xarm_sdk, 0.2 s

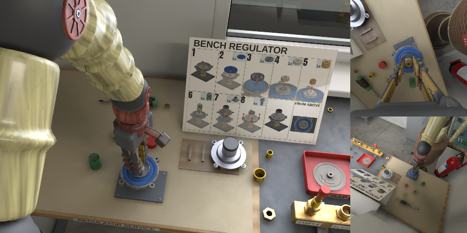R 444 -55 129, 1 0 -100, -90 43 0, 27. Camera -37 -179 950, 61 4 -79, 7 -100 1
arm.set_servo_cartesian([444.0, -54.9, 128.8, -179.8, 0.3, -115.2])
arm.set_gripper_position(176)

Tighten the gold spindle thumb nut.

arm.set_servo_cartesian([444.6, -54.3, 129.2, -179.8, 0.0, -85.2])
